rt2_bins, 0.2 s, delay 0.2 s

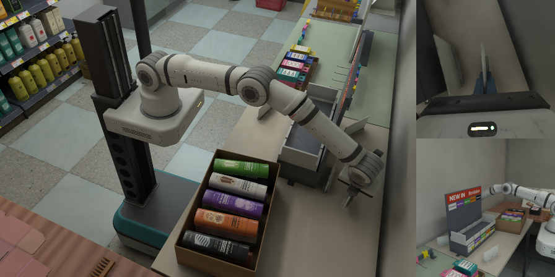R 810 -57 61, 11 39 -91, 95 -30 -1, 3. Base. Camera 599 -822 937, -27 65 -71, 93 38 -1

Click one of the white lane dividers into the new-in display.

0 110 112 154 125 129 101 255 128 128 128
